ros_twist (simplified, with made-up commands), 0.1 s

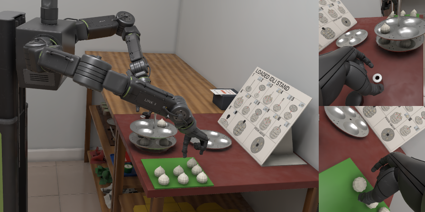R 628 -313 60, 0 0 -100, 85 52 0, 37, tips 13 5 104, 12 73 105, 6 37 62, -9 34 56, -18 33 50. L 441 48 63, -23 -41 -88, -87 49 0, 27, tips 12 -12 104, 13 -66 105, 6 -36 62, -8 -34 56, -18 -32 50. Base. Camera 463 -1672 703, 2 94 -33, 100 1 9

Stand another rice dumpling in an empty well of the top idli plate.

right_twist: {linear: {x: -0.001, y: 0.005, z: -0.045}, angular: {x: 0.00, y: 0.00, z: 0.00}}
right_gripper: {position: 0.035}
right_thumb: {thumb_x: 0.000, thumb_y: 0.033, thumb_z: 0.001}
right_index: {index_x: 0.000, index_y: -0.031, index_z: 0.000}
right_middle: {middle_x: 0.000, middle_y: 0.000, middle_z: 0.000}
right_ring: {ring_x: 0.000, ring_y: 0.000, ring_z: 0.000}
right_little: {little_x: 0.000, little_y: 0.000, little_z: 0.000}
left_twist: {linear: {x: 0.000, y: 0.000, z: 0.000}, angular: {x: 0.00, y: 0.00, z: 0.00}}
left_gripper: {position: 0.027}
left_thumb: {thumb_x: 0.000, thumb_y: 0.000, thumb_z: 0.000}
left_index: {index_x: 0.000, index_y: 0.000, index_z: 0.000}
left_middle: {middle_x: 0.000, middle_y: 0.000, middle_z: 0.000}
left_ring: {ring_x: 0.000, ring_y: 0.000, ring_z: 0.000}
left_little: {little_x: 0.000, little_y: 0.000, little_z: 0.000}
cmd_vel: {linear: {x: 0.000, y: 0.000}, angular: {z: 0.00}}
